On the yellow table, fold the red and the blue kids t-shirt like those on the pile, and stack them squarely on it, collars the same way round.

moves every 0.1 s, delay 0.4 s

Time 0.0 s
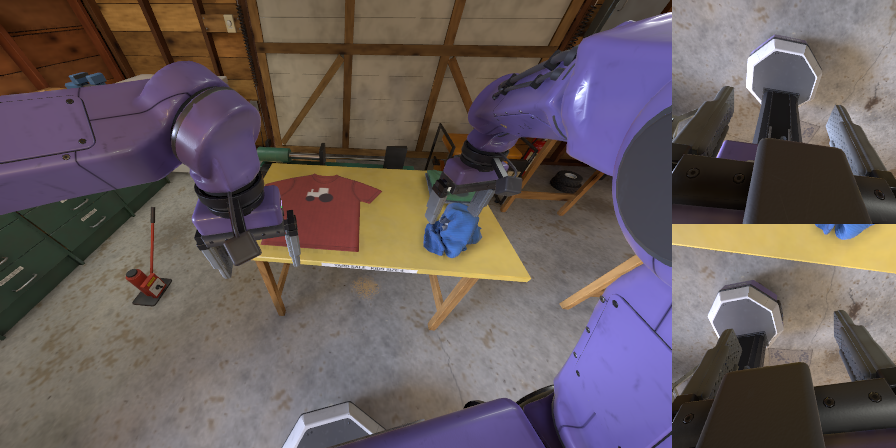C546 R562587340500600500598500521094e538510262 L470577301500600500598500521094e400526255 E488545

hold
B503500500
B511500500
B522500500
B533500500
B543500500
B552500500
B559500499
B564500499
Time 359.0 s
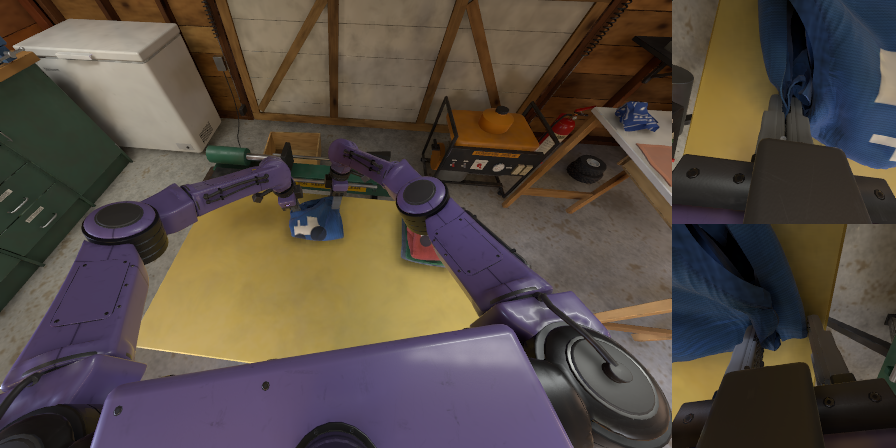C558 R497671379486599491487507599046e542589314 L463667369512598516514514402006e412584296 E492558

hold
R500502500
hold
hold
hold
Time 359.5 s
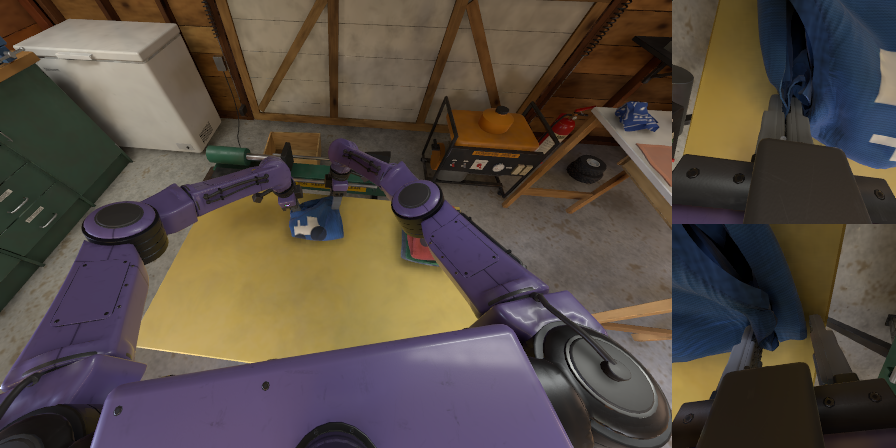C558 R497671379486599490487508599049e540591313 L463667369512598516514514402006e412584296 E492558

R500502499501500500493
R500502498501500500487
R500502498
R500503498500500500493
R500503497
R500503497500500500494
R500503497
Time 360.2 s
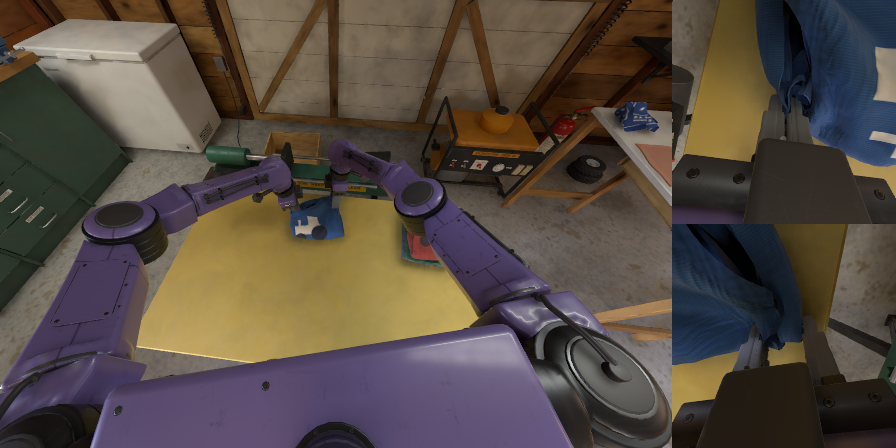C558 R497671379486599491487507599036e541590314 L463667369512598516514514402006e412584296 E492558

R500503497500500500493
R499503497
R499503497500500500494
R499503496
R499504496500500500494
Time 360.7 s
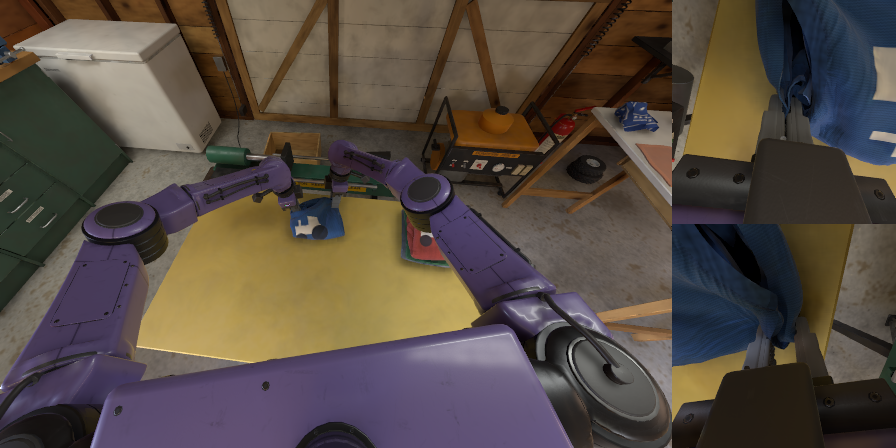C558 R497671378486599491487507599024e544588315 L463667369512598516514514402006e412584296 E492558

R499504496500500500494
R500504496
R500504496
R500504496500500499500
hold
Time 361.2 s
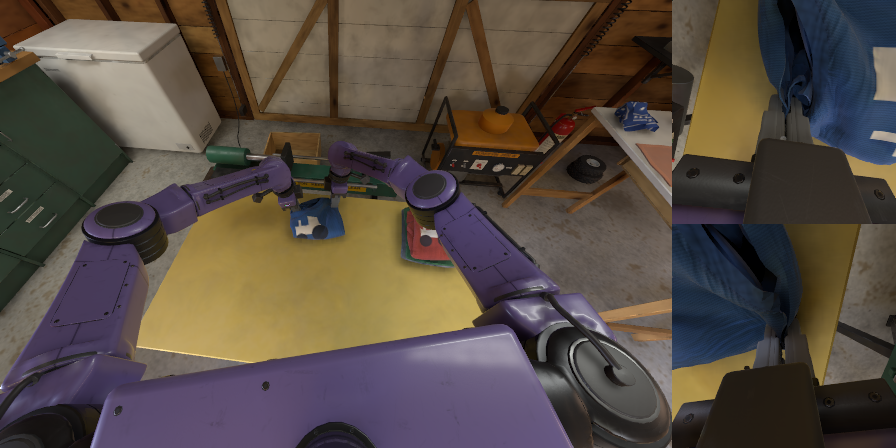C558 R496671377486599491487507599009e546587316 L463667369512598516514514402006e412584296 E492558

hold
hold
R501492497501500500500 L500493499497500500500
R501481495503500500500 L500485498494500499500
R502471494504500500500 L500478497493500499500
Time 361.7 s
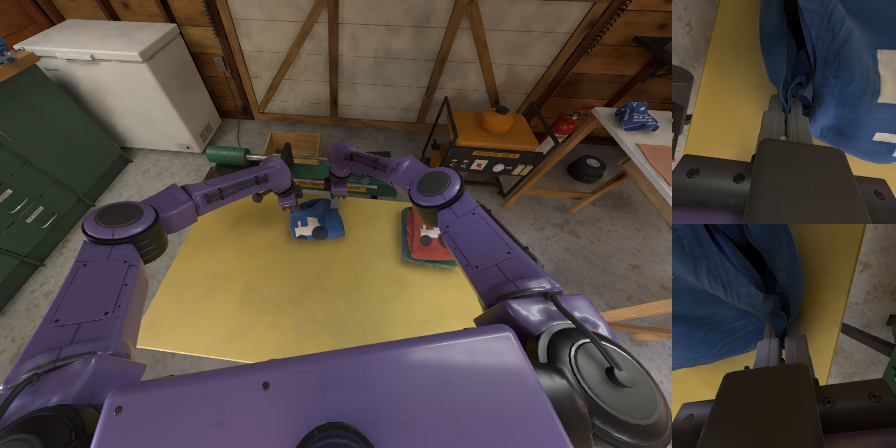C558 R496671376486599491487507599009e547585316 L463667369512598516514514402006e412584296 E492558

R502468492504500499500e524469503 L501477495492500499500
R502468490503500499500 L500476494493500499500
R501469489503500500500 L501476493494500499500
R502470489502500500500 L501475491496500499500
R502471487 L502474488e489488497
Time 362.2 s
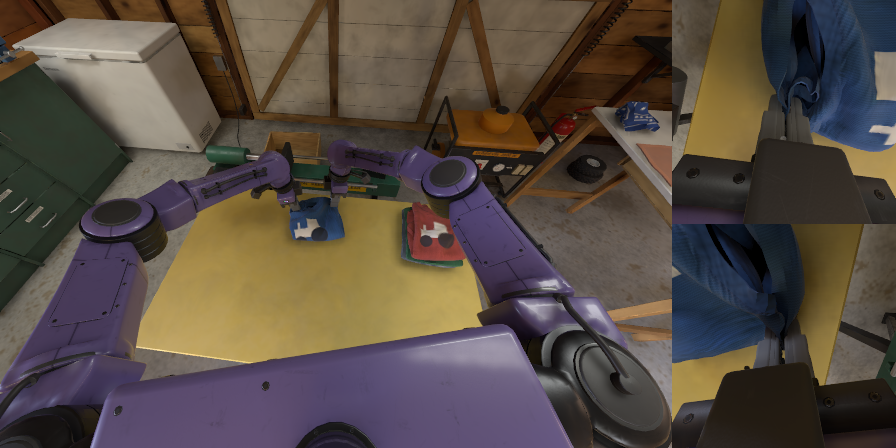C558 R496666374486599494487504599008e553578317 L463663368513599510514508401006e412582296 E492558

R502472484 L502473485
R502473481 L502472482
R502473481 L502471480
R503473480 L502472478
R503474480 L503474478
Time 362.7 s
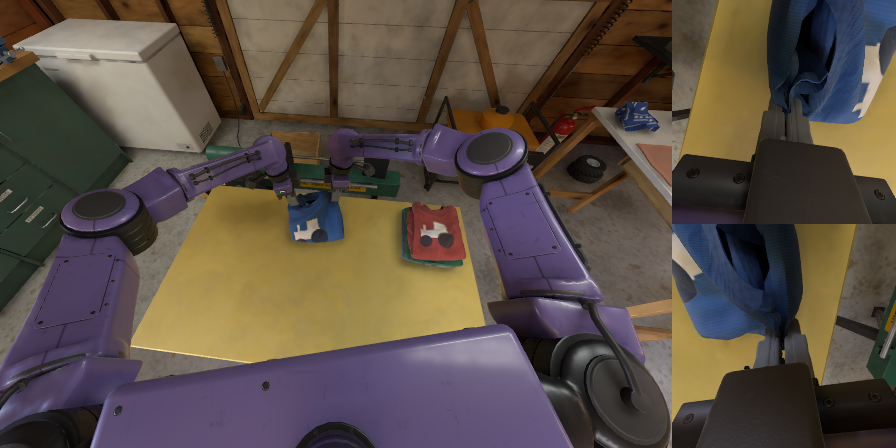C558 R497651369487599499487500599008e562565317 L464652364514599502514500401006e410577296 E492558

R503475479e515482494 L503475478e487486492
R503476478 L503476478e487489492
R503477477 L503477477
R503477477 L503478476
R503477477 L504477476
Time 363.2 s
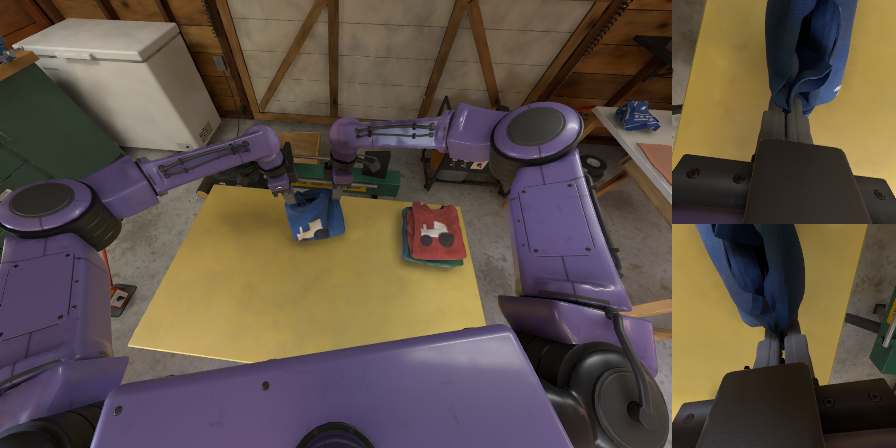C558 R498639361487599499487500599008e569554315 L465638356514599503514501401006e403568292 E492558

R503476478 L503476478
R502475480 L503475480
R502474483 L502474483
R502473485e509488490 L502473485
R502472486e508488490 L502472486
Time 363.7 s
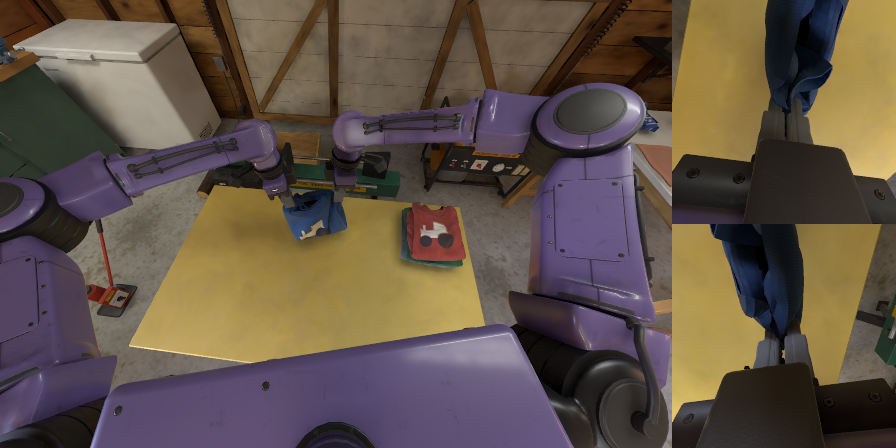C558 R500629351487599499487500599008e575547311 L466629345514599503514501401006e397562288 E492558

R501471486e507488490 L502471486
R501469488e506486490 L502470487
R501469488e505487490 L502469488
R501468490 L501469490
R501470491 L501470492
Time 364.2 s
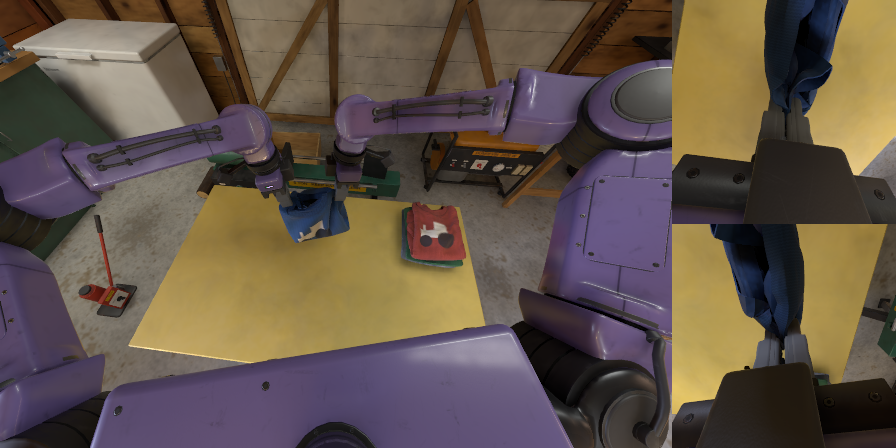C558 R501617343487599498487500599008e580539306 L467616337514599503514501401006e394555284 E492558

R501479495 L501479495
hold
hold
hold
hold
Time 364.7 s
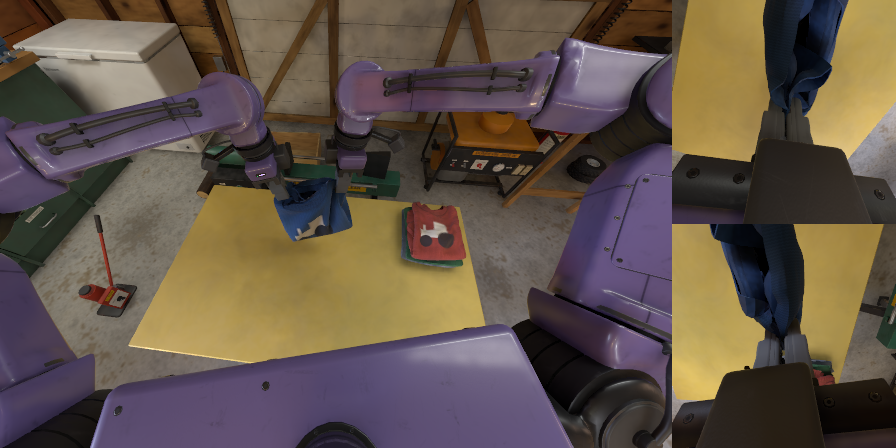C558 R501602338487599498487500599008e582533301 L468602332514599503514500401006e393548280 E492558

hold
hold
hold
hold
hold
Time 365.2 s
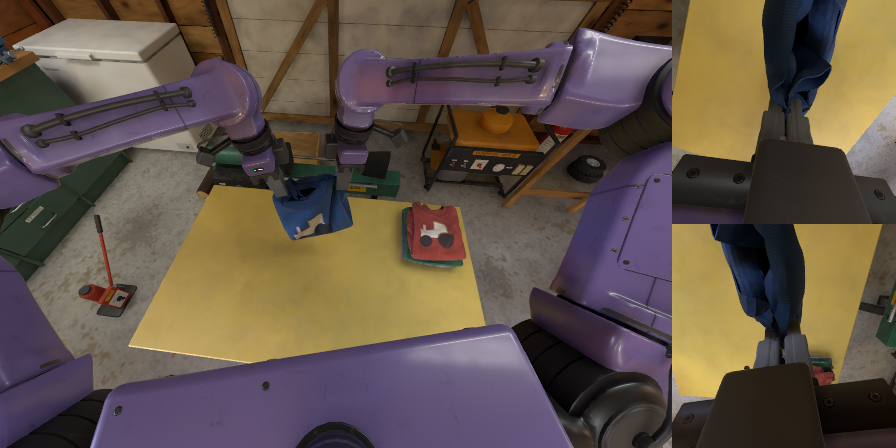C558 R501600337487599498487500599008e582532300 L468600332514599502514500401006e394546279 E492558

hold
hold
hold
hold
hold
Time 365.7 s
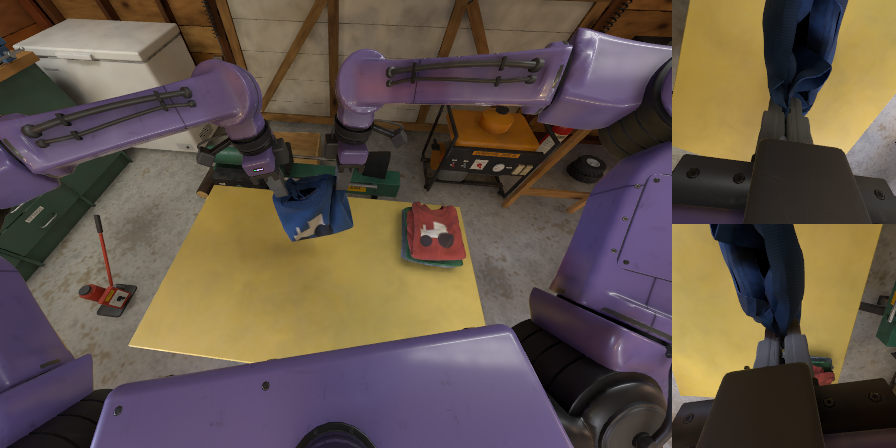C558 R501600337487599498487500599008e582532300 L468600332514599502514500401006e394546280 E492558

hold
hold
hold
hold
hold
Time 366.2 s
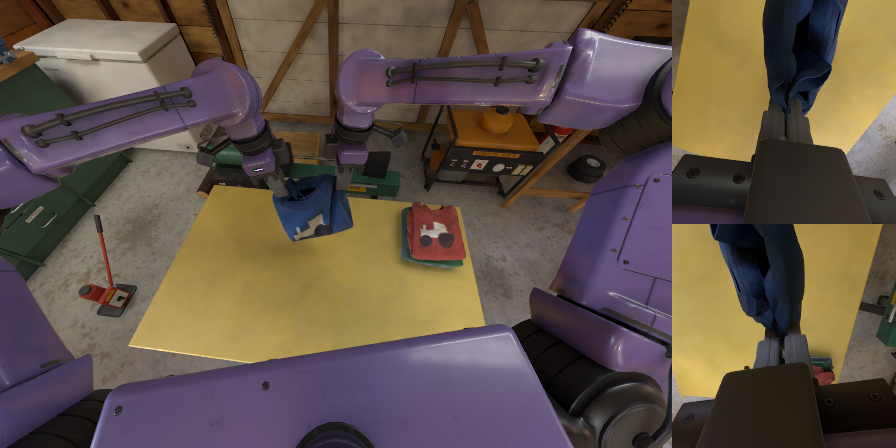C558 R501600337487599498487500599008e582532300 L468600332514599502514500401006e394546280 E492558

hold
hold
B500500499
B500500493
B500500480
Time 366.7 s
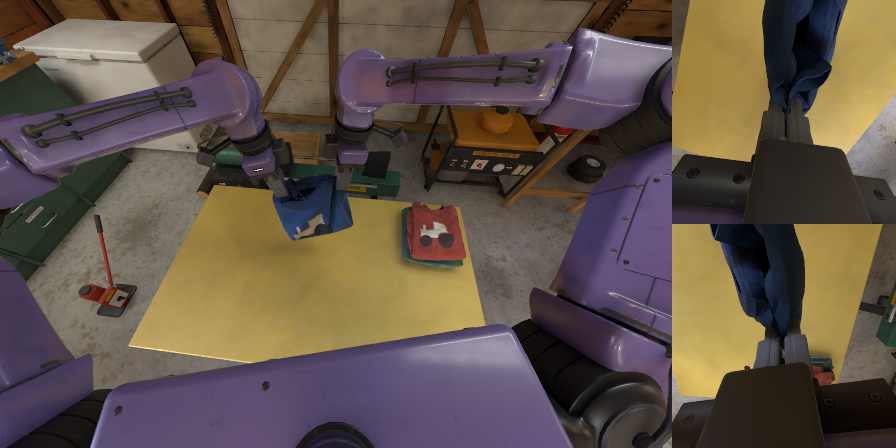C558 R501600337487599498487500599008e582532300 L468600332514599502514500401006e394546280 E492558

B500500464
B500500451
R503500500 L503500500e501503502 B500500440
Le501503502 B500500432
R502499499 B500500427
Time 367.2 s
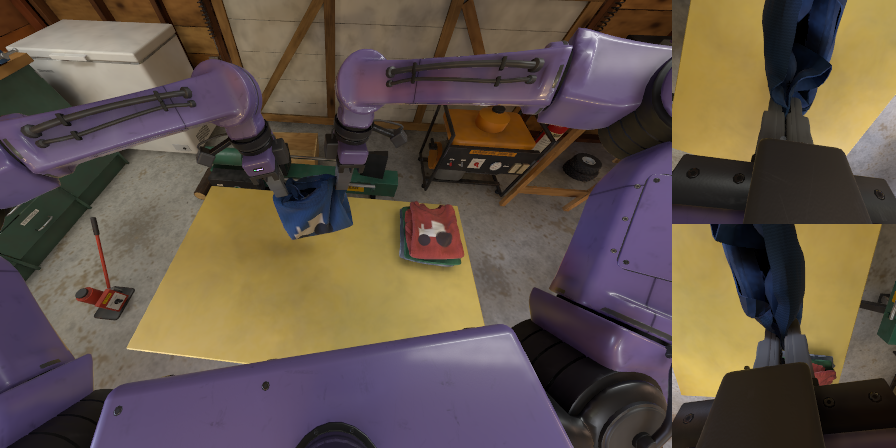C558 R501600337487599498487500599008e584532299 L468600332515599502514500401006e395546281 E492558

R501499499 L501499500500501500500 B500500425
B500500426
L501499499500501500490 B500500429
B500500437
L499500499 B500500446
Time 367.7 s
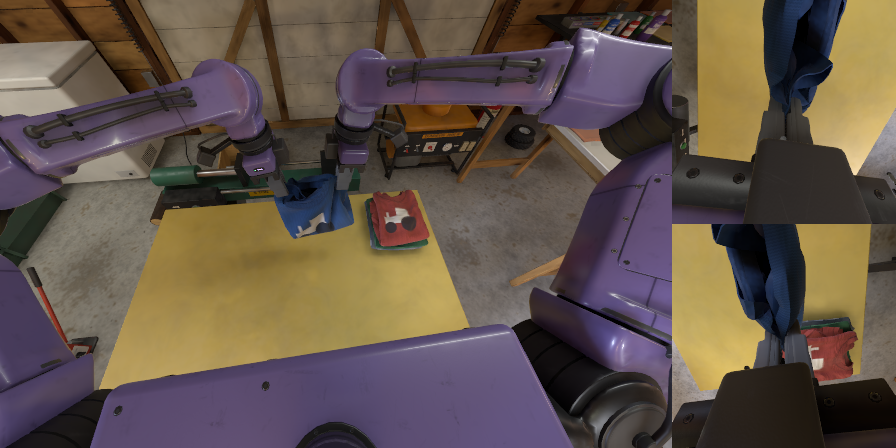C558 R502600337487599498487500599008e582532300 L468600332514599502514500401006e394547280 E492558

B500500459
R498500499 L498500499500500500500 B500500472
B500500487
R497500500 L497500500
hold
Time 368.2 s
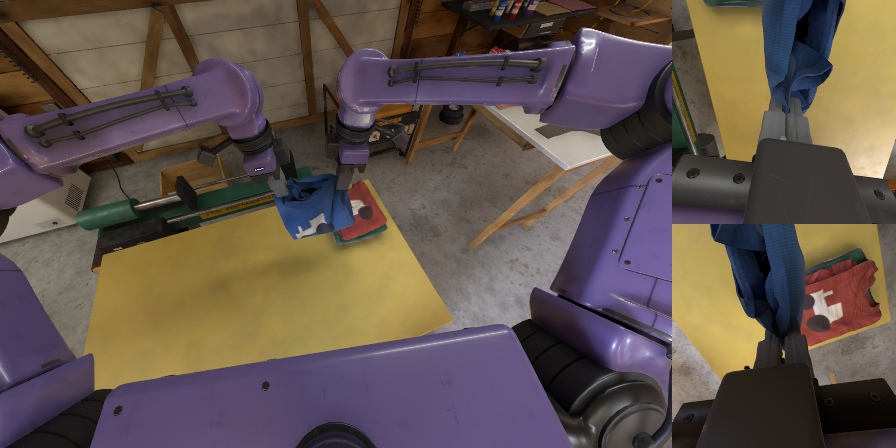C558 R502600337487599498487500599008e583532299 L469600332514599502513500401005e394547281 E492558

hold
hold
L501499499
hold
hold
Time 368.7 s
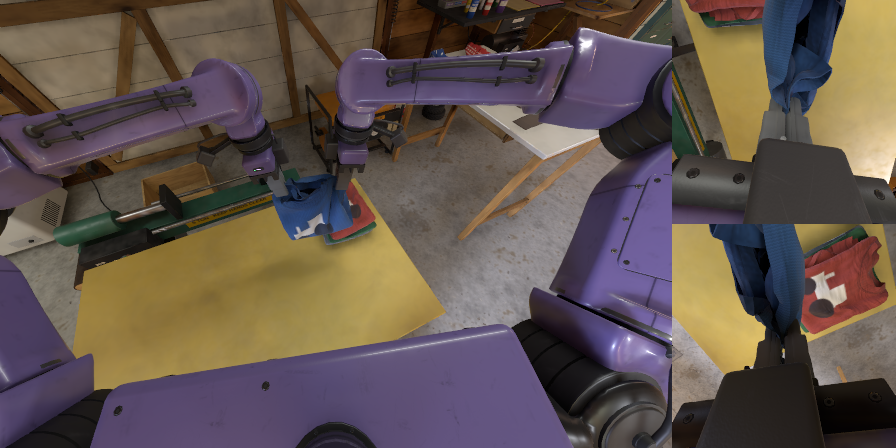C558 R501600337487599498487500599008e582532300 L468600332514599502514500401005e393547280 E492558

hold
hold
hold
hold
hold
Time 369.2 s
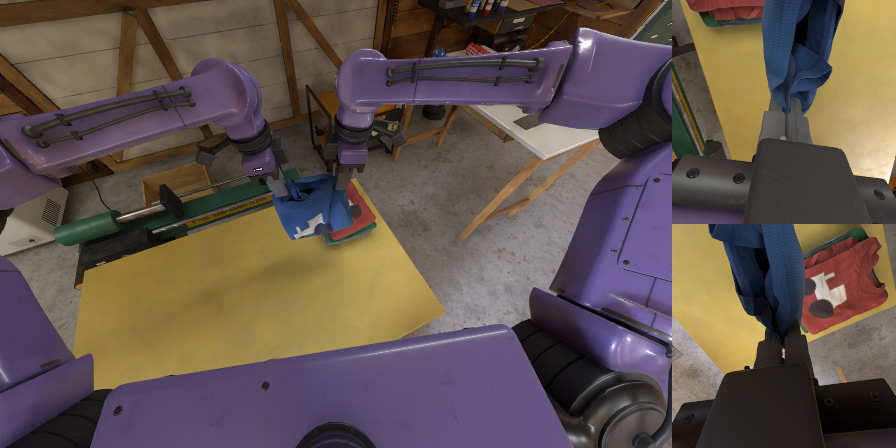C558 R501600337487599498487500599008e582532300 L468600332514599502514500401005e393547280 E492558

hold
hold
hold
hold
hold
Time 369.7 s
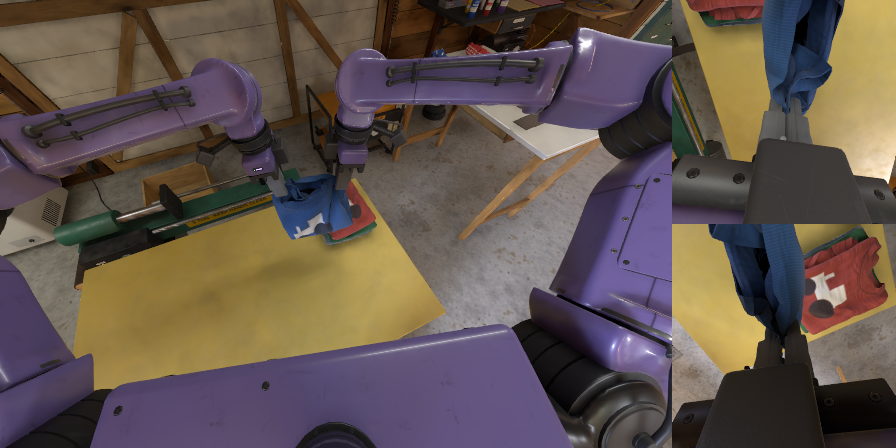C558 R501600337487599498487500599008e582532300 L468600332514599502514500401005e393547280 E492558

hold
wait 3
R509504505500498500500 L510503502500498500500
R517509510500495501500 L519506505500495499500
R524512515500493501500 L526508507500493499500
R526513516499493501500 L528508508501493499500
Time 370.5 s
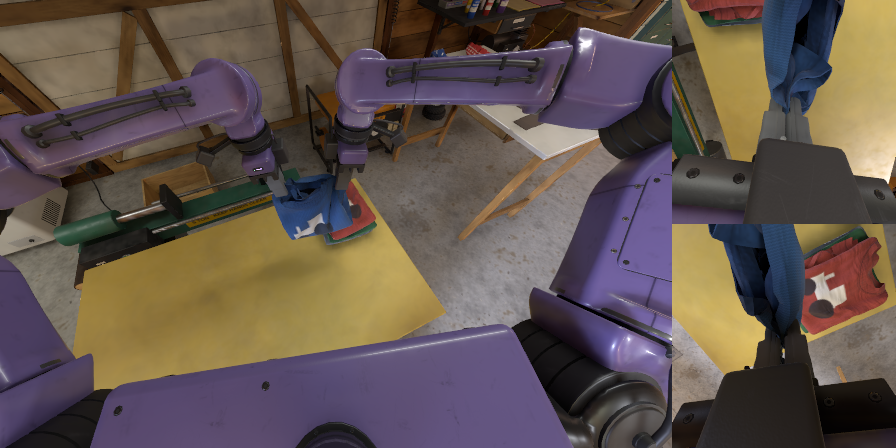C558 R501600337487599498487500599008e582532300 L468600332514599502514500401005e393547280 E492558

R526512516499493501500 L528508507501493499500e519501513
R524512515500493501500 L526508507501493499500
R523512514500493501500 L526508506500493499500
R524512514500493500500 L526508507500493499500
R525512515500493500500 L527508507500492499500
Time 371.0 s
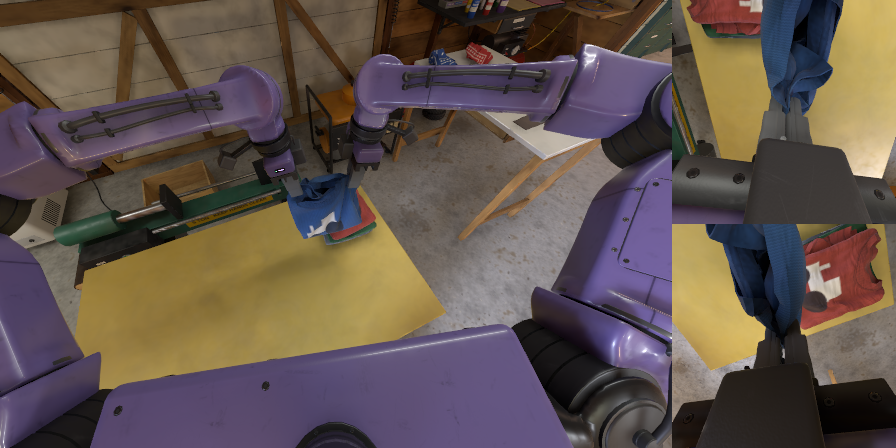C558 R509604342486599496478501598008e587536300 L477603334515599503522500402005e399546283 E492558

R525512515500493501500e513516501 L527508507501492498500
R524513515500493501500 L526508507501493498500e521503510
R523512514500493501500 L524508506501493499500e520504509
R515507510 L517505504
R507503504
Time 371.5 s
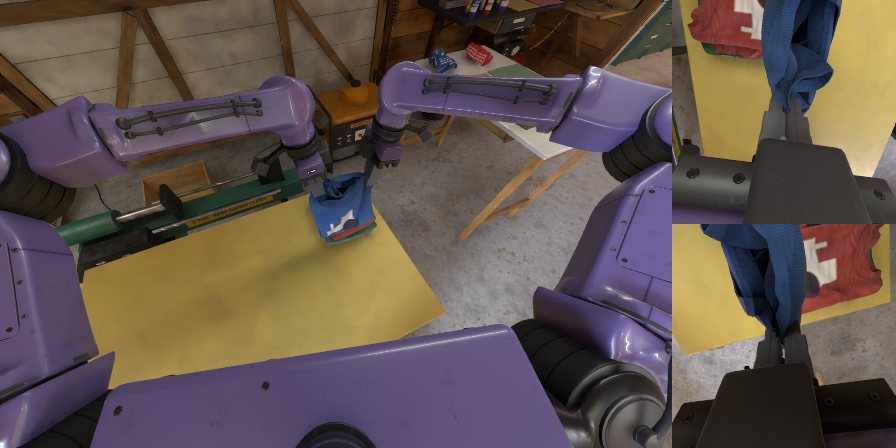C558 R521610349485599494467500595008e593542301 L489606337515599505533500406005e409546289 E492558

hold
hold
hold
hold
L501500501500499500500
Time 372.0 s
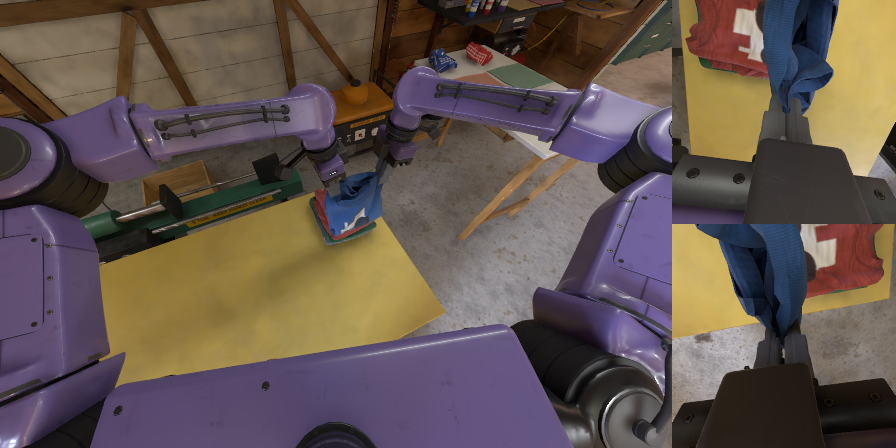C558 R528613354484599493460500592008e597547301 L497609339516598507540500409005e416546292 E492558

L500500500
hold
hold
hold
hold
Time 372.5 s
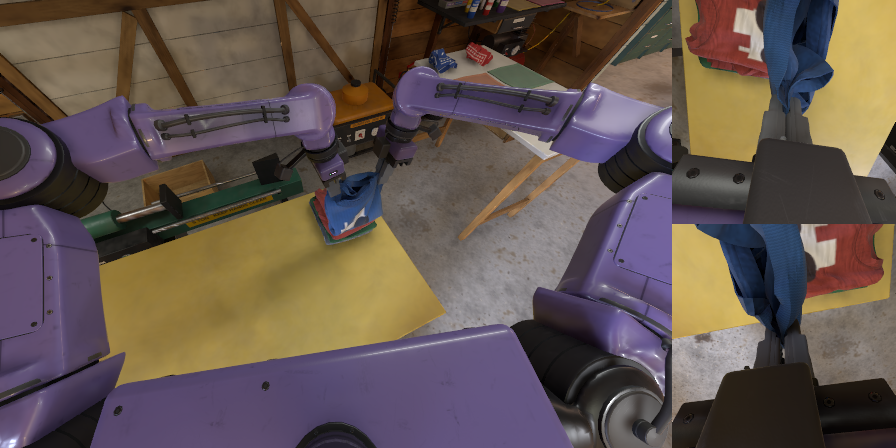C558 R528613354485599493461500592008e597547301 L497609339516598508541500409005e417546292 E492558

hold
hold
R499510500 L499509500
R499519500 L499518500
R499524500 L499523500
R499521501 L499519501
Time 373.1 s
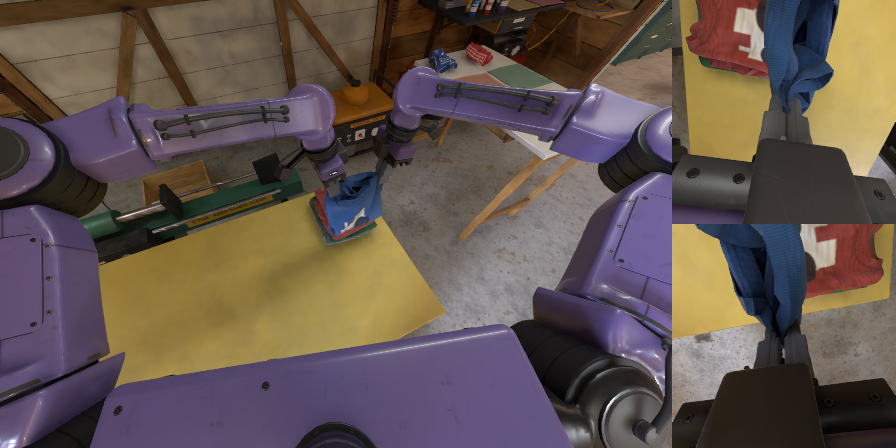C558 R528613354485599493461500592008e597547301 L497609339516598508541501409005e417546292 E492558

R498515503499499500500 L497515504499500499500
R496511506498499499500 L495511508498500499500
R494508512497500499500 L492508515497500498500e499514505
R492507516497500498500 L491506520497500498500e500515505
R491506519497500498500 L489506524497500498500
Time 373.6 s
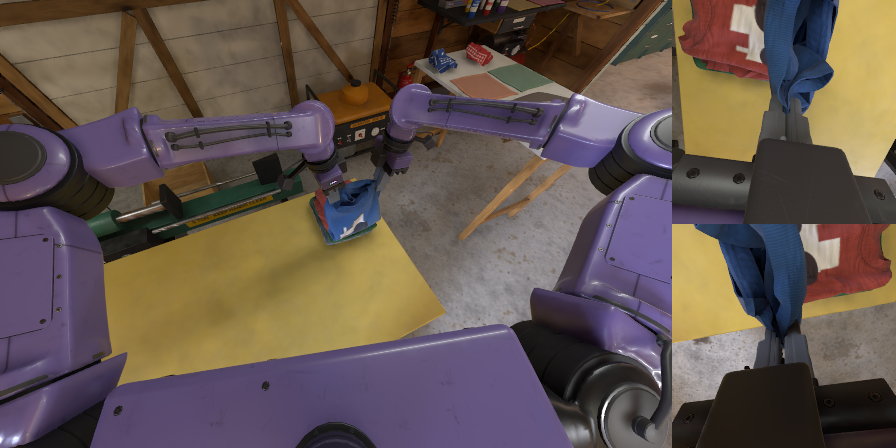C558 R527622354485599493460501592008e596550303 L497617340516598507541500409005e416549293 E492558

R491506519497500499500 L490507524497500499500
R492507518497500499500 L490508522497500499500
R493508516 L492509519498499499500
R494509515498500499500 L492511518498499499500
R494511515 L492512517
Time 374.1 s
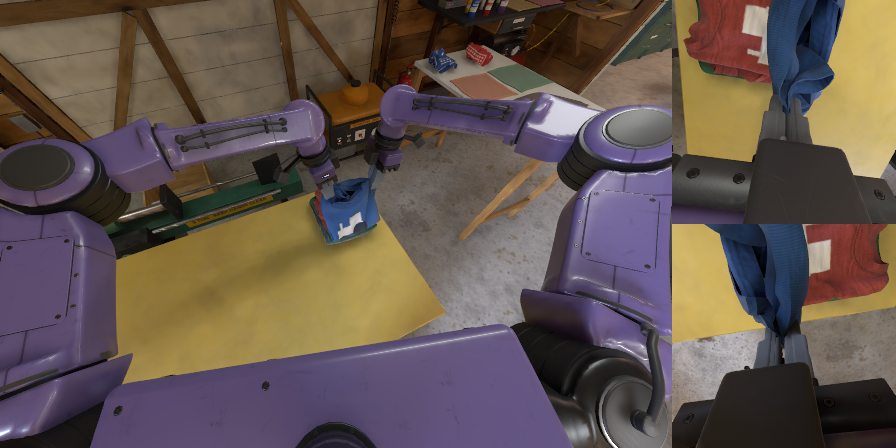C558 R525625360487598488460506592008e590552307 L493620347519598503540495409005e417555295 E492558

R494512515498500499500 L492514517498500499500
R494513514 L492515517498500499500
R494513513498500499500 L493515516498500499500
R494513512 L493516515
R495514511499500499500 L494516514499500499500e509516504
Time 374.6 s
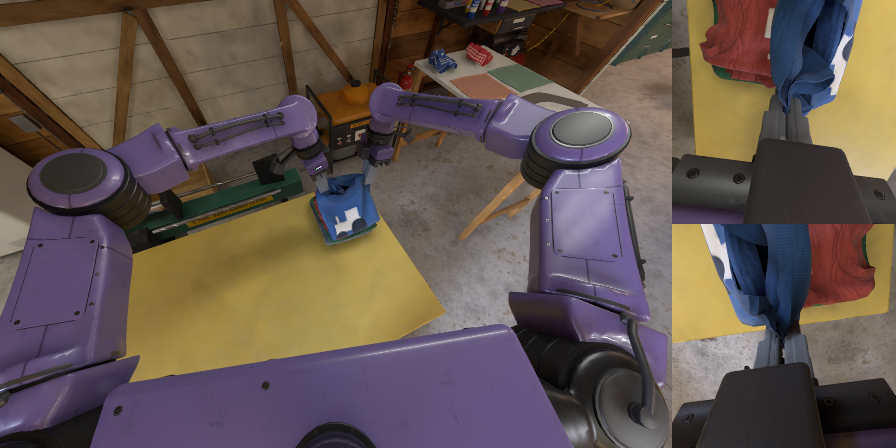C558 R521629368488598485460510591008e580555312 L489625356520598499541491409005e420560297 E492558

R495514511499500499500 L494517513e509517504
R495515511 L495518512e508518503
R495516510 L495519511499499500500e510514502
R496517509 L495520510e512514503
R497516508499500500500 L496520509
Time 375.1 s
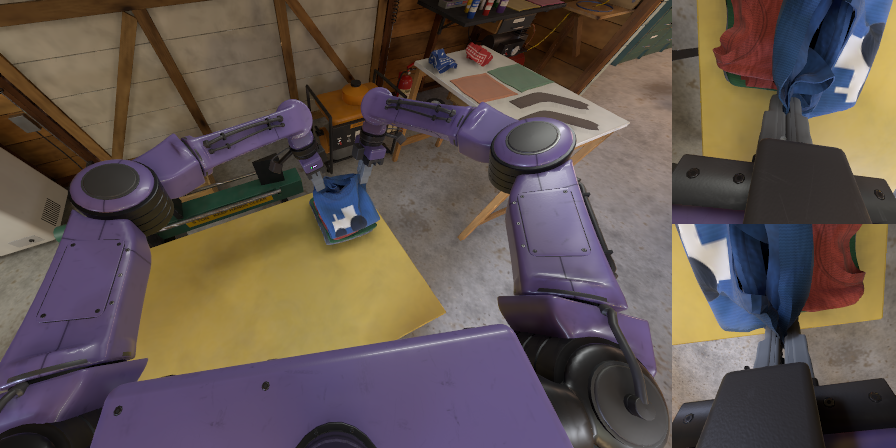C558 R519635374490598482460513591008e571561316 L486632364521598496540488409005e424566299 E492558

R498511505 L498513506500500499500
hold
L499500501
L500499500500500500500
hold
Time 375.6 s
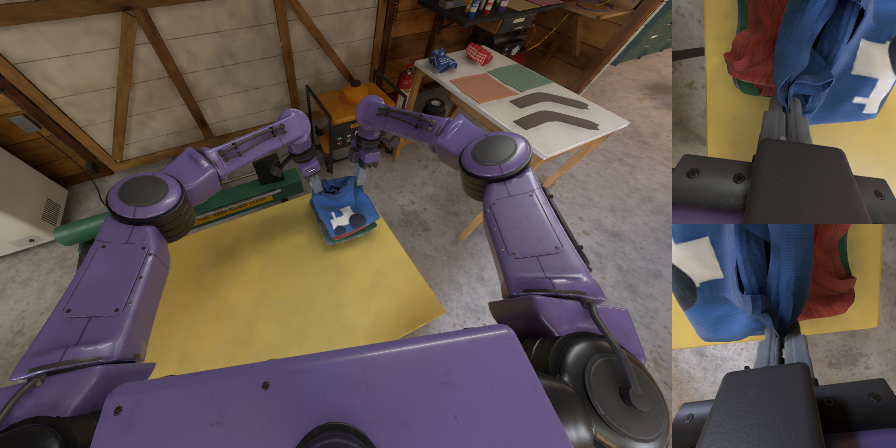C558 R517643378490598480460514591008e563568318 L484641368521598495541487410005e428573300 E492558

hold
hold
R500500500
hold
L500500499
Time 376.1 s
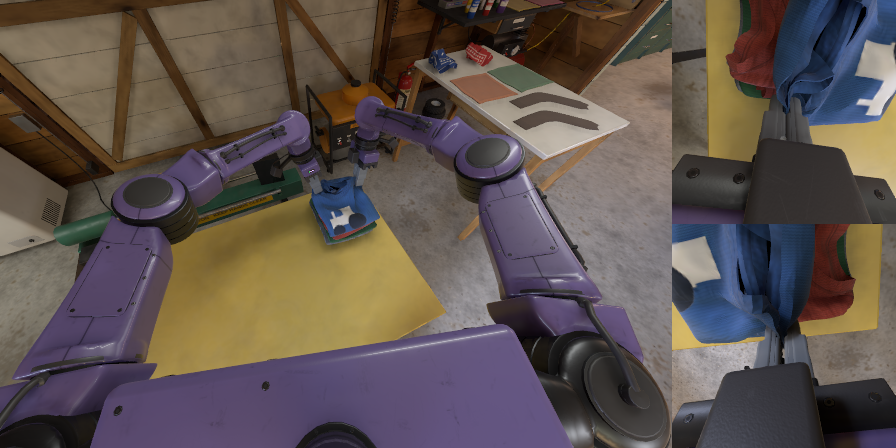C558 R517643378490598480460514591008e562569318 L484642369522597495540487410005e429574300 E492558

hold
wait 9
R499504502 L499505502
R498509505 L498511505
R497514506 L497516507
R497515506501500500500 L497517507
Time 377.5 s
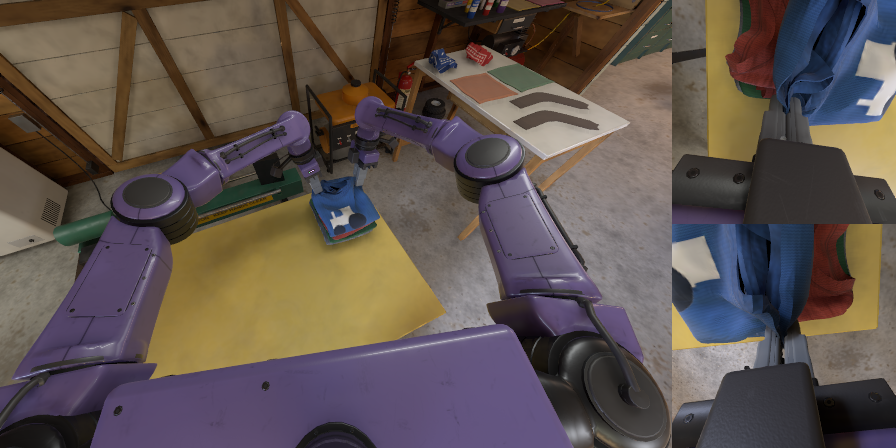C558 R517643378490598480460514591008e562569318 L484642369522597495540487410005e429574300 E492558

R498515505502500500500 L497516506502500501500
R498514504503500501500 L498515504503500502500
R499510503503500501500 L499510502
L499505501
hold
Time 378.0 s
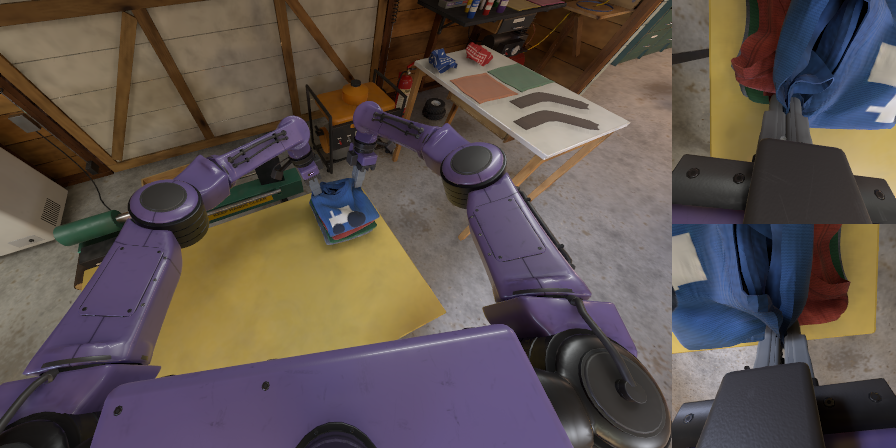C558 R516648380490598481460514591008e558573318 L483647371522597495540486410005e432577300 E492558

hold
hold
hold
hold
hold
R499499499 L500499499
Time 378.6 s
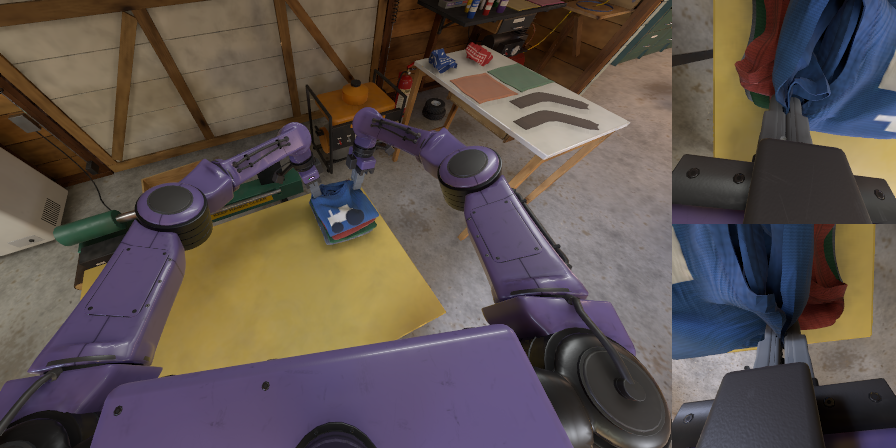C558 R516651381489598484460511591008e557575318 L482651372520598498540489409005e433579301 E492558

hold
hold
hold
hold
hold
R500500500
L500500500
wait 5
